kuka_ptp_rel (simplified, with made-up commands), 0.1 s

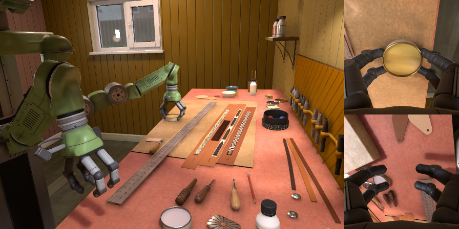R joints 9 0 92 39 111 159 -59, 560 -270 114, 26 -4 -97, -92 31 -26, 49, tips 18 -33 132, 18 32 132, -18 32 132, -18 -33 132. L joints 45 20 73 19 121 146 73, 451 564 19, 0 0 -100, -100 6 0, 60, tips 19 39 142, 18 -37 138, -18 -35 136, -18 38 138. Torso joints 560. Camera 892 -672 433, -32 90 -29, 94 33 -4

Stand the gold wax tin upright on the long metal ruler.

R: GRIP(49.6)
L: GRIP(45.1)
